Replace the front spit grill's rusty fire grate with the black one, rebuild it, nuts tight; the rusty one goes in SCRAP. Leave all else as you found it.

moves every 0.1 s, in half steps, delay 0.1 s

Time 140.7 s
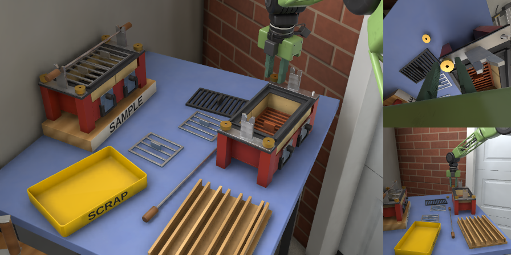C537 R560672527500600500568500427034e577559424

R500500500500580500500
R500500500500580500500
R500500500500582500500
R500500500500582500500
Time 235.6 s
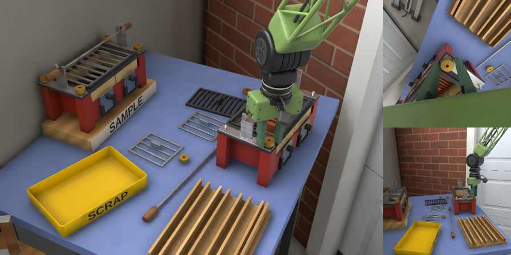C537 R547672456500600500403500474034e569522384

R499500499500582500500
R500500500500580500500
R500500500500580500500
R500500500500580500500
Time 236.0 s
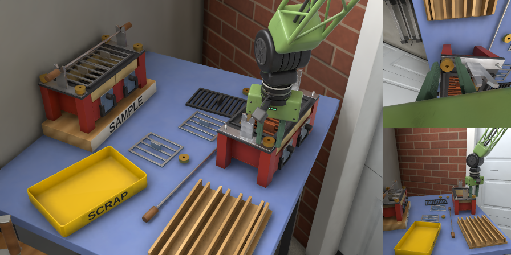C537 R547672456500600500404500528034e569522384

R500500500500580500500
R500500500500580500500
R500500500500580500500
R500500500500580500500
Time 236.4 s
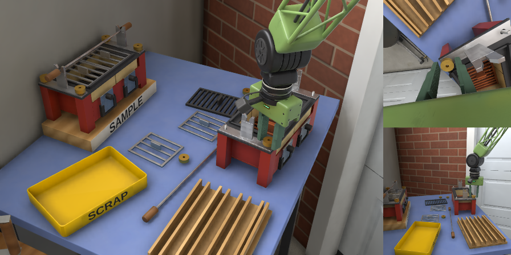C537 R547672456500600500444500583034e569522384

R500500500500580500500
R500500500500580500500
R500500500500582500500
R500500500500582500500
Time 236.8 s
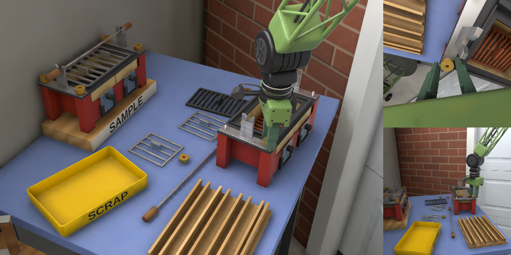C537 R547672456500600500502500600034e569522384

R500500500500580500500
R500500500500580500500
R500500500500580500500
R500500500499580499500
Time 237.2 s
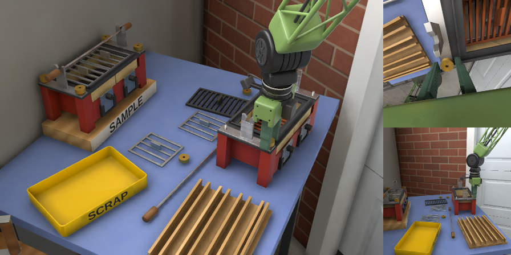C537 R547672456500600500560500580034e569522384

R500500500499570499500
R500500500500540500500
R500500500
hold
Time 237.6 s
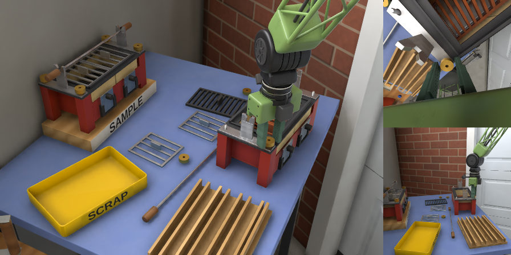C537 R547672456500600500587500549034e569522384

R500500500500500500466
hold
hold
hold
